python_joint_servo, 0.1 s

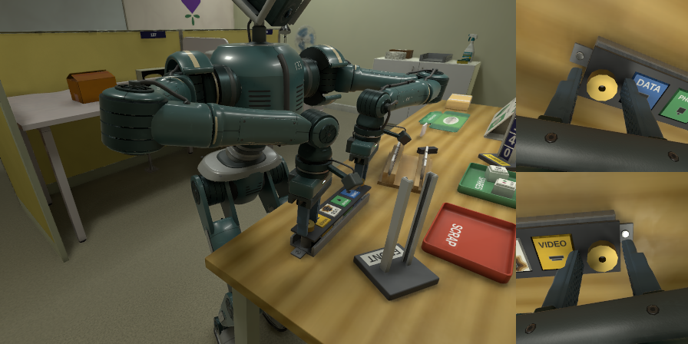R joints 96 35 -101 118 -89 81 57, 376 -104 893, 0 0 -100, 41 -91 0, 42. L joints 85 47 -90 135 85 -90 -68, 306 145 891, -1 0 -100, 41 -91 0, 42. Torso joints 350. Base. Camera 740 -466 1266, -75 49 -45, 55 84 0
right.servo_j([1.675, 0.619, -1.768, 2.054, -1.562, 1.414, 0.998])
right.gripper.move(0.042)
left.servo_j([1.475, 0.828, -1.573, 2.354, 1.479, -1.564, -1.188])
left.gripper.move(0.042)
torso.move(0.350)
base.move(0.000, 0.000, 0.000)

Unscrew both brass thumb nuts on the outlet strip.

right.servo_j([1.686, 0.616, -1.776, 2.052, -1.553, 1.410, 1.468])
left.servo_j([1.503, 0.832, -1.597, 2.360, 1.483, -1.544, -1.648])
torso.move(0.348)
